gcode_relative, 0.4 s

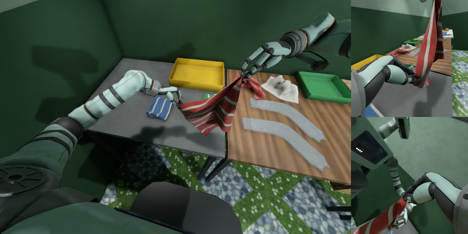R 464 -94 1158, -36 55 -75, -40 63 66, 0, tips 10 35 104, 17 33 102, 2 41 107. L 477 102 960, -32 -57 -76, -78 61 -12, 0, tips 13 -36 105, 18 -45 106, 3 -37 103. Base. Head 14 49. Camera 121 20 1384, 56 16 -81, 25 -97 -3

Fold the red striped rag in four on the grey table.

T1 G91 G1 X14.9 Y-19.8 Z-21.6 A-0.6 B-0.7 C-9.0 S0.0
T2 G91 G1 X9.1 Y26.6 Z39.3 A4.1 B-12.2 C6.6 S0.0
T2 M100 (index) -0.3 0.7 -1.1
